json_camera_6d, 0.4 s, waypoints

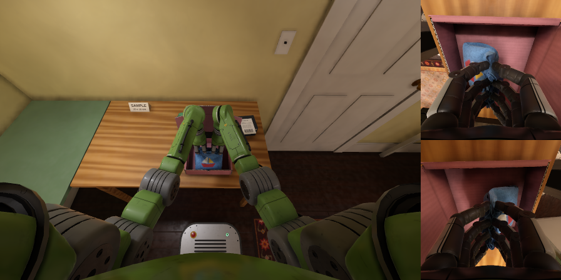R 31 51 846, -9 61 79, 0 79 -61, 2, tips 19 -6 146, 18 13 147, -18 6 148, -18 -7 145. L -45 51 847, 9 61 79, 0 -79 61, 1, tips 18 8 144, 18 -9 147, -18 -6 147, -18 9 146. Base. Head 0 57. Camera 836, 0 -54 -84
{"right": {"position": [0.031, 0.051, 0.846], "rotation": [0.996, 0.054, 0.067, -0.002, 0.791, -0.612], "gripper": 0.002, "thumb": [0.019, -0.006, 0.146], "index": [0.018, 0.013, 0.147], "middle": [-0.018, 0.006, 0.148], "ring": [-0.018, -0.007, 0.145]}, "left": {"position": [-0.045, 0.051, 0.847], "rotation": [-0.996, 0.053, 0.073, 0.002, -0.790, 0.613], "gripper": 0.001, "thumb": [0.018, 0.008, 0.144], "index": [0.018, -0.009, 0.147], "middle": [-0.018, -0.006, 0.147], "ring": [-0.018, 0.009, 0.146]}, "base": [0.000, 0.000, 0.000], "head": [0.000, 0.998]}

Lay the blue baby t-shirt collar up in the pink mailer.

{"right": {"position": [0.032, 0.049, 0.874], "rotation": [0.996, 0.044, 0.073, -0.001, 0.862, -0.507], "gripper": 0.000, "thumb": [0.019, 0.022, 0.128], "index": [0.018, -0.028, 0.119], "middle": [-0.018, -0.035, 0.117], "ring": [-0.018, 0.029, 0.120]}, "left": {"position": [-0.045, 0.049, 0.875], "rotation": [-0.996, 0.043, 0.079, 0.003, -0.864, 0.504], "gripper": 0.000, "thumb": [0.019, -0.016, 0.130], "index": [0.018, 0.030, 0.119], "middle": [-0.018, 0.034, 0.116], "ring": [-0.018, -0.031, 0.119]}, "base": [0.000, 0.000, 0.000], "head": [0.002, 0.998]}
